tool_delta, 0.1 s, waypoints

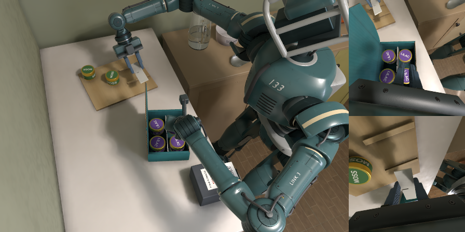R -127 874 897, 35 87 -35, 87 -17 46, 35. L 51 829 577, -5 79 61, 98 16 -13, 13. Base. Camera 961, 3 80 59, 100 -4 0

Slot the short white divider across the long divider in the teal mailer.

R434529518491485531490 L542538464500507534507 B500500500
